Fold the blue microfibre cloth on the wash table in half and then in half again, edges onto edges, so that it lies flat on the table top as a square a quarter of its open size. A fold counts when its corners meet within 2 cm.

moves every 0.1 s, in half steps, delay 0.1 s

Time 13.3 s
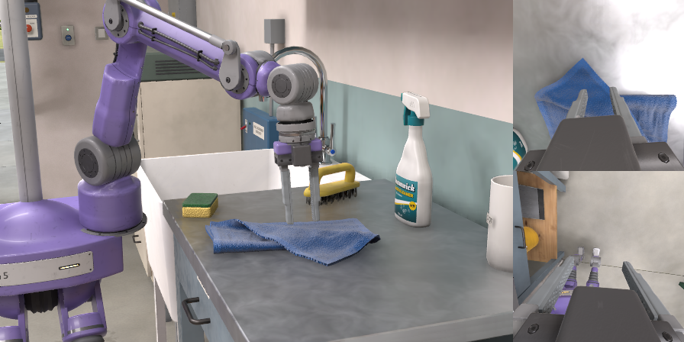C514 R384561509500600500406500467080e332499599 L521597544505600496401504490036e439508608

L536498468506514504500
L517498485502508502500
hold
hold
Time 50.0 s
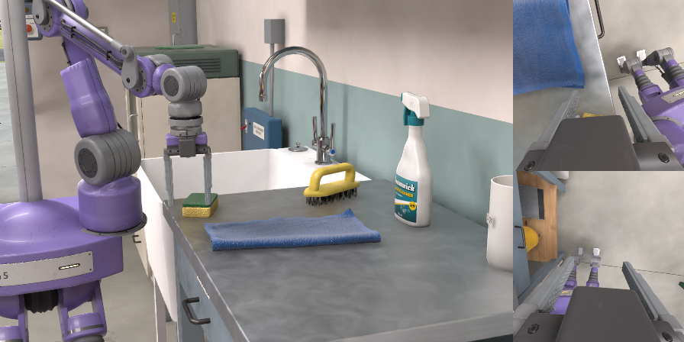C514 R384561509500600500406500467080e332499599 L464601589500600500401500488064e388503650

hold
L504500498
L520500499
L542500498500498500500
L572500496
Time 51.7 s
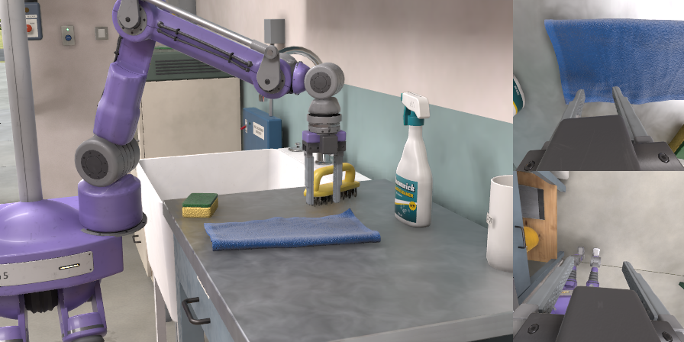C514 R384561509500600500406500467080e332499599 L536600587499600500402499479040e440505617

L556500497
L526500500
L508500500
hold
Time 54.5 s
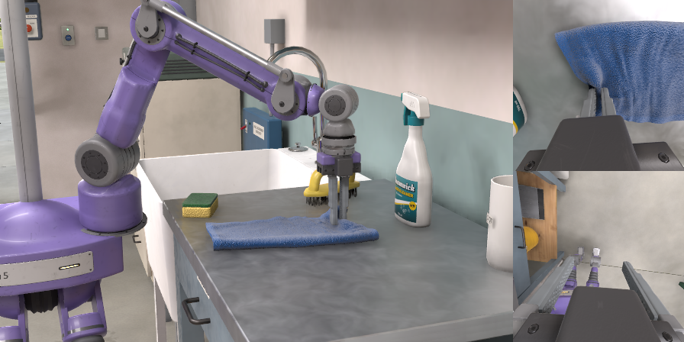C514 R384561509500600500406500467080e332499599 L540611585500600500402500479008e450510614

hold
hold
hold
L492490500500500496500
L480478497501502490500
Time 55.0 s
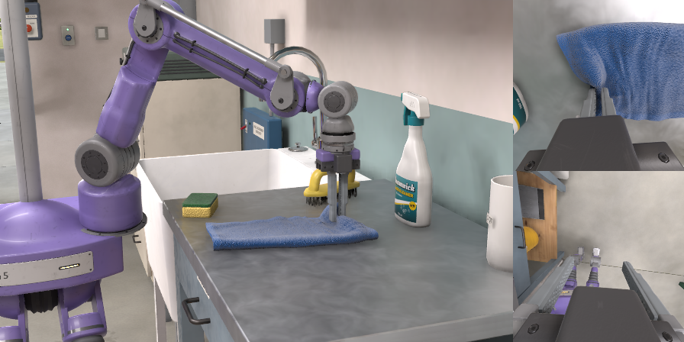C514 R384561509500600500406500467080e332499599 L540610585500600500402500479008e449509615

L464462496501504480500
L452450495502506470500
L444442493502506460500
L440440493503508452500
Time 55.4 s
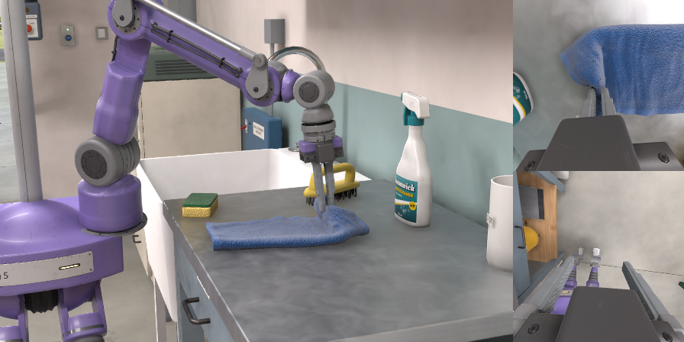C514 R384561509500600500406500467080e332499599 L535604584511599501402511481008e435503618

L438446492503510450500
L436454492503508450500
L434464492505508448500
L428472492507508448500
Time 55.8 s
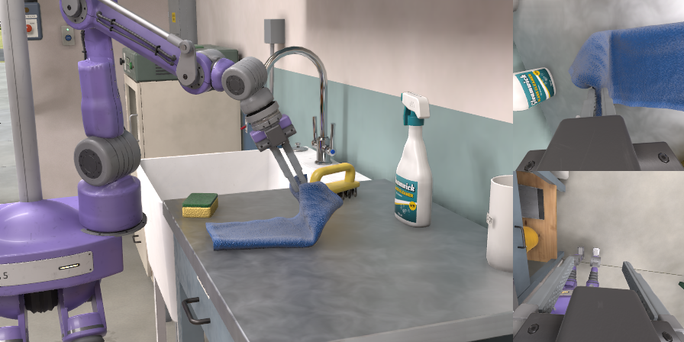C514 R384561509500600500406500467080e332499599 L520590582548588501413548488008e408499632

L420486489507508450500
L416502489507506452500
L422520491506504458500
L434532494506504466500
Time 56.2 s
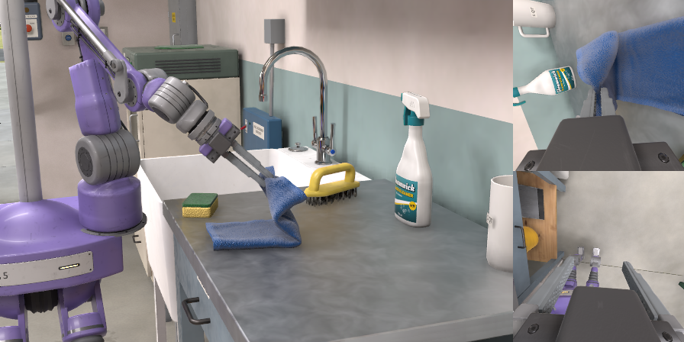C514 R384561510500600500406500467080e332499599 L502587580577564502436577496007e398501650

L454540497503502480500
L470544498500500492500
L482538499
L488526499
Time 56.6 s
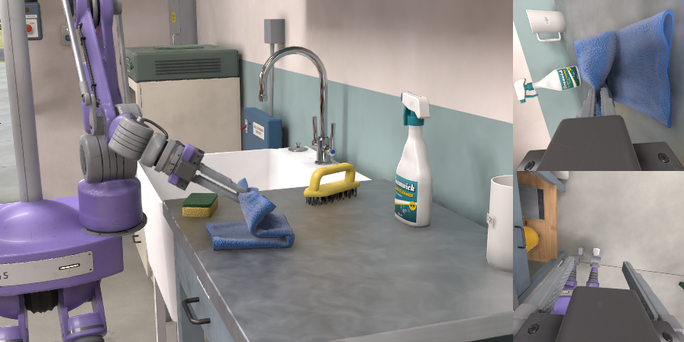C514 R384561509500600500406500467080e332499599 L491595579587549502451587499007e408499646

L494514502
hold
hold
hold
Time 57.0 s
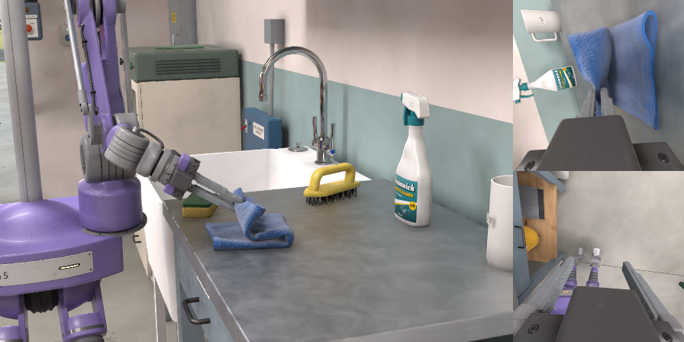C514 R384561509500600500406500467080e332499599 L490599579587550502450587499007e410499642

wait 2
L498508500
L494518500
L492528498
L492532500
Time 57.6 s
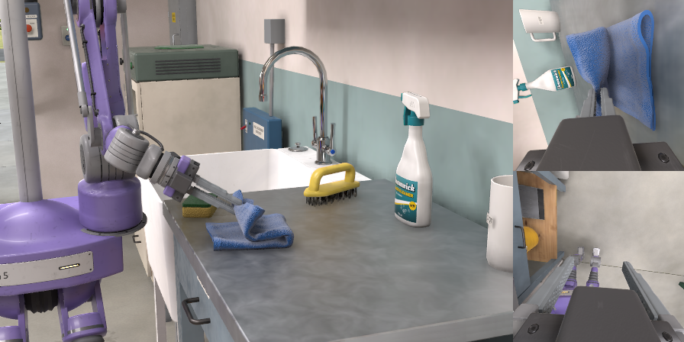C514 R384561510500600500406500467080e332499599 L489601579587550502450587499007e412499640

L494530500
L496524500500500500513
hold
L498504502
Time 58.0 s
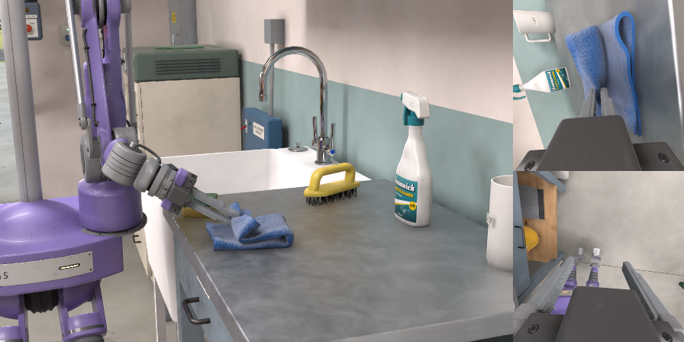C514 R384561509500600500406500467080e332499599 L488607579587550502450587499007e416499629

hold
L500500500
hold
hold
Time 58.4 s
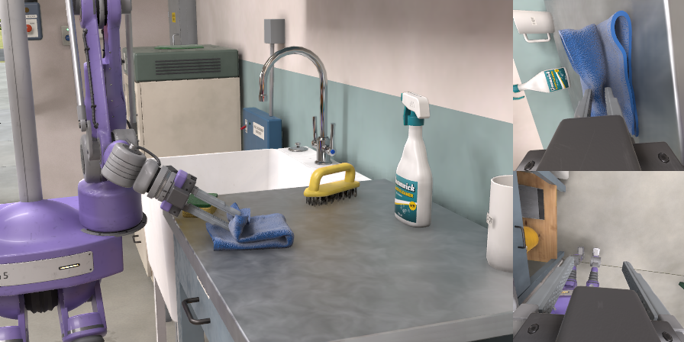C514 R384561509500600500406500467080e332499599 L488607579587550502450587499020e416499628

hold
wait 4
L482492499506504508500
L468482498513508517500
L468472502518512527500
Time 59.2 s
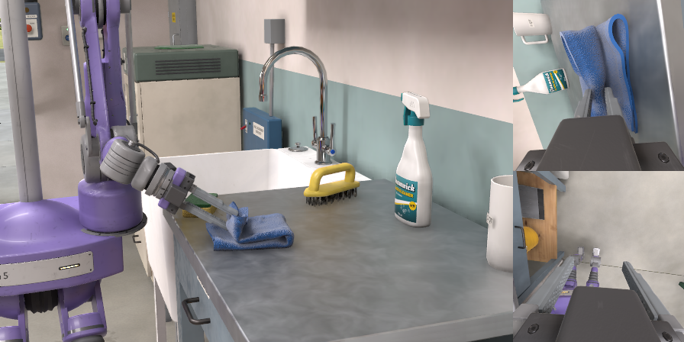C514 R384561509500600500406500467080e332499599 L485606578585553502447585502020e415499632

L480468503522516537500
L504472504523522549500
L528478502521526559512
L546478501518530563500
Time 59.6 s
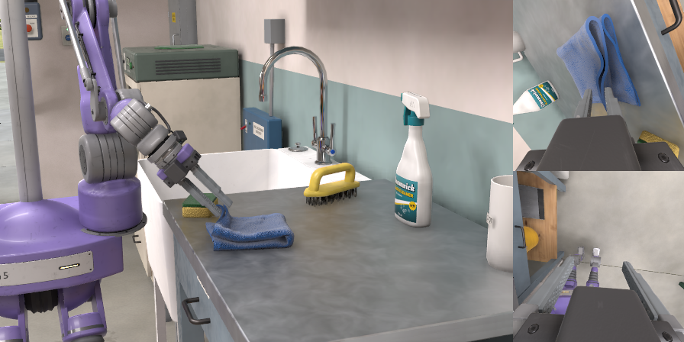C514 R384561510500600500406500467080e332499599 L483600579564577502425562523020e403501655

L554478501516534563500
L558478503512534563500
L558480503506534560508
L546484501503528550500
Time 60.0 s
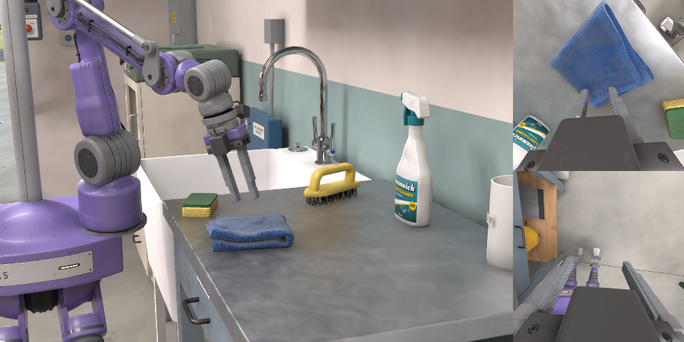C514 R384561509500600500406500467080e332499599 L495595580522598501414519547038e400500639

L532488502500522534500
L514494501499512518500
hold
hold
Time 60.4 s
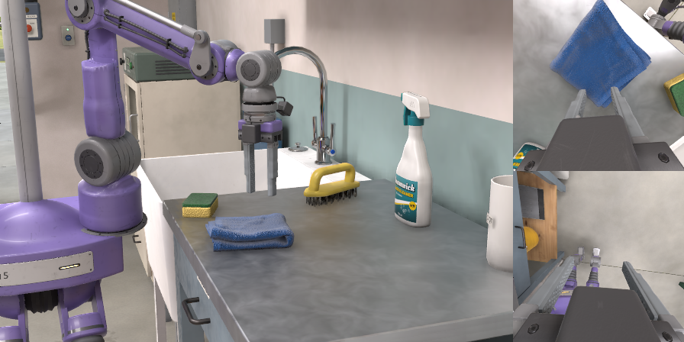C514 R384561509500600500406500467080e332499599 L501593580500600499418500558040e414499627

L500500500
hold
L494502504502490500500
L486504505502476500500
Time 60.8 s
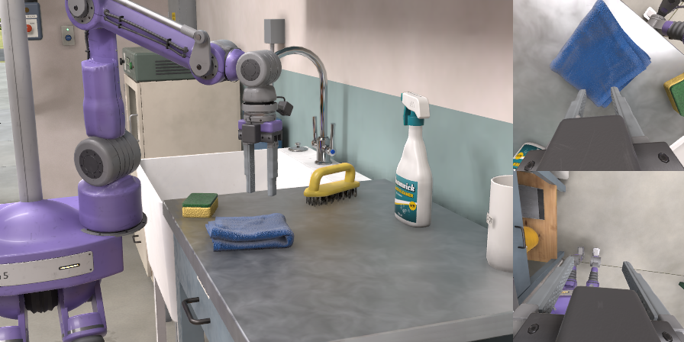C514 R384561509500600500406500467080e332499599 L501593580500600499418500557040e414499627

L477506509504460502500
L471508514504446502500
L465508518504438502500
L463508518504434502500
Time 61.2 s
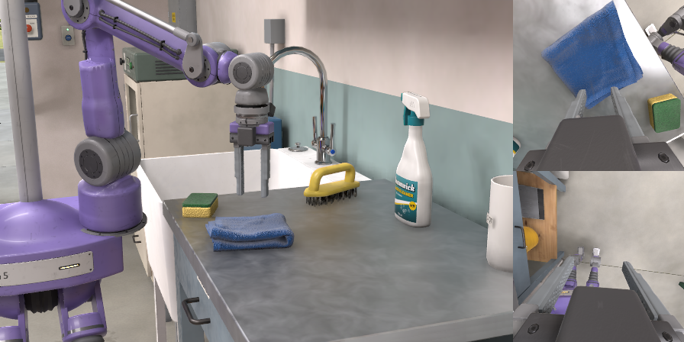C514 R384561509500600500406500467080e332499599 L495595583499600502404498527040e411499629

L463510516506432502500
L463510516506432502500
L463510516506432502500
L463510516506432500500
